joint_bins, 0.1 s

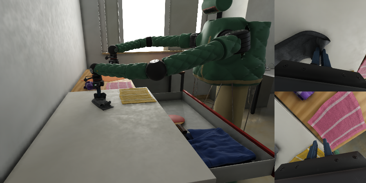R joints 89 54 -95 95 89 -84 69, 830 -363 965, -1 0 -100, -46 -89 0, 20. L joints 75 11 -82 59 81 -82 35, 960 -66 859, -3 -14 -99, -20 -97 14, 8. Torso joints 692. Base. Camera 841 1187 1285, -14 -94 -32, -99 15 -2

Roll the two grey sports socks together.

128 128 128 128 128 128 128 46 126 131 132 131 131 131 132 11 128 128 128 128
